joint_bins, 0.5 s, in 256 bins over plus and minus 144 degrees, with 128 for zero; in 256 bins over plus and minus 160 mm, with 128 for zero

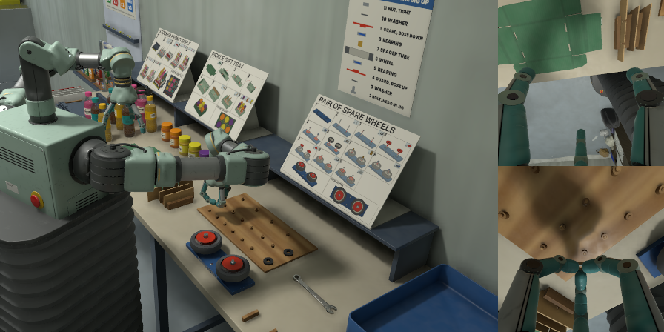R joints 82 42 -94 103 -128 98 37, 490 -213 51, 0 0 -100, -100 9 0, 7, tips 0 -12 133, 10 5 133, -10 5 133. L joints 108 40 -95 104 -113 114 -63, 479 192 250, 0 0 -100, 0 -100 0, 142, tips 0 82 147, 71 -41 147, -71 -41 147. Torso joints 412. Base. Camera -640 -1026 923, 76 46 -46, 54 -84 4

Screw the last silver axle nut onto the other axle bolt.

134 142 120 143 130 123 85 0 128 128 128 128 128 128 128 128 128 128 128 128 128 128 128 128 255 128 128 128 128 128 128 128 128 128 128 128 128 128
